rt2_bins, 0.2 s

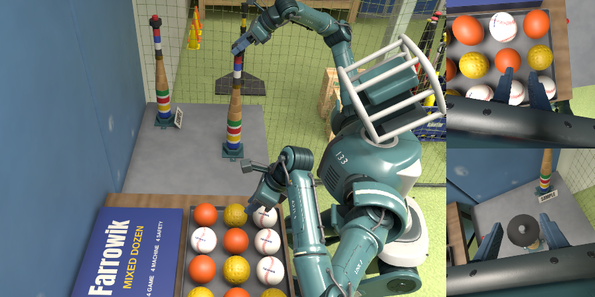R 487 -274 472, 70 1 -71, 1 -100 0, 59. L 345 249 295, 42 -6 -91, -13 -99 0, 24. Base. Camera 305 870 1030, 14 -74 -66, -98 -21 2

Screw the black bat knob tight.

0 127 128 128 128 128 201 119 128 128 128 128 128 128 198 128 128 128
